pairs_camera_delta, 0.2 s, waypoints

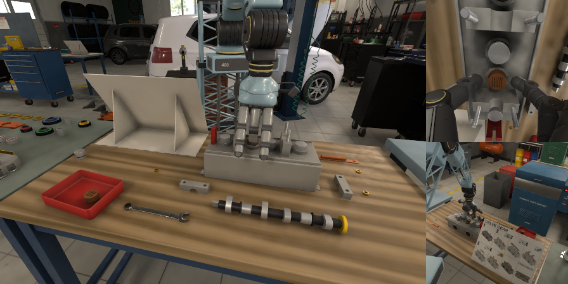R 120 -18 612, -1 88 47, -22 46 -86, 48, tips 0 -37 175, 30 124 157, 0 34 178, -30 124 158. Base. Camera 394, 0 -88 -47

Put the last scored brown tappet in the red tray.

position x=+0 y=-1 z=+0 rotation rx=+0.2 ry=-0.2 rz=-0.3 grip=-20 thumb thumb_x=+0 thumb_y=+8 thumb_z=+0 index index_x=+0 index_y=+0 index_z=+0 middle middle_x=+0 middle_y=-10 middle_z=+0 ring ring_x=+0 ring_y=+0 ring_z=-1 | base forward=+0 left=+0 turn_left=+0.0
